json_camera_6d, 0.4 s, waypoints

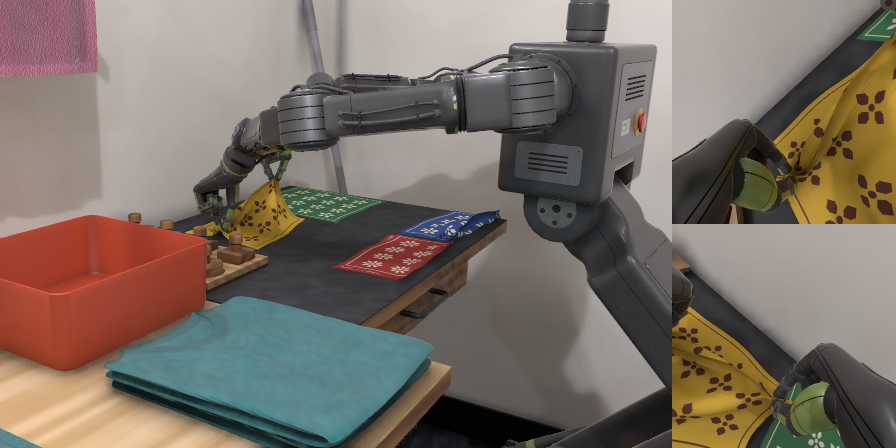R -140 -112 1640, -3 97 26, -91 -13 38, 0, tips 16 38 123, 19 53 125, 7 45 63, -10 43 56, -22 42 51. L -240 0 1503, -3 96 28, 79 19 -58, 0, tips 15 -38 123, 16 -55 124, 7 -45 63, -10 -43 56, -22 -42 51. Base. Camera 1201, 2 -96 -27
{"right": {"position": [-0.140, -0.112, 1.640], "rotation": [-0.405, 0.225, -0.886, -0.914, -0.132, 0.385], "gripper": 0.000, "thumb": [0.016, 0.038, 0.123], "index": [0.019, 0.053, 0.125], "middle": [0.007, 0.045, 0.063], "ring": [-0.010, 0.043, 0.056], "little": [-0.022, 0.042, 0.051]}, "left": {"position": [-0.240, 0.000, 1.503], "rotation": [0.610, -0.205, 0.765, 0.792, 0.190, -0.581], "gripper": 0.000, "thumb": [0.015, -0.038, 0.123], "index": [0.016, -0.055, 0.124], "middle": [0.007, -0.045, 0.063], "ring": [-0.010, -0.043, 0.056], "little": [-0.022, -0.042, 0.051]}, "base": [0.000, 0.000, 0.000]}

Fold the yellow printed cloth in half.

{"right": {"position": [-0.140, -0.112, 1.640], "rotation": [-0.405, 0.224, -0.886, -0.914, -0.131, 0.385], "gripper": 0.000, "thumb": [0.017, 0.052, 0.118], "index": [0.019, 0.040, 0.118], "middle": [0.007, 0.045, 0.063], "ring": [-0.011, 0.042, 0.056], "little": [-0.021, 0.042, 0.051]}, "left": {"position": [-0.239, -0.017, 1.495], "rotation": [0.610, -0.204, 0.765, 0.792, 0.190, -0.581], "gripper": 0.000, "thumb": [0.016, -0.052, 0.118], "index": [0.018, -0.041, 0.118], "middle": [0.007, -0.045, 0.063], "ring": [-0.010, -0.044, 0.056], "little": [-0.021, -0.042, 0.051]}, "base": [0.000, 0.000, 0.000]}
